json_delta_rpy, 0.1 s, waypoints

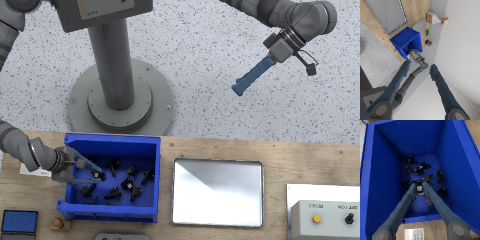R 600 -180 113, 20 55 -81, 94 -34 1, 14. L 579 256 479, 25 -78 -57, 47 -42 78, 60. Camera 1068 -113 1782, -32 13 -94, 30 95 3

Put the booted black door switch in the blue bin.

{"right": {"position": {"x": 2.9, "y": 8.0, "z": -41.4}, "rotation": {"roll": -1.1, "pitch": -0.6, "yaw": -0.5}, "grip": 0.00}, "left": {"position": {"x": 0.0, "y": -0.8, "z": -0.3}, "rotation": {"roll": 0.1, "pitch": -0.1, "yaw": 0.4}}}
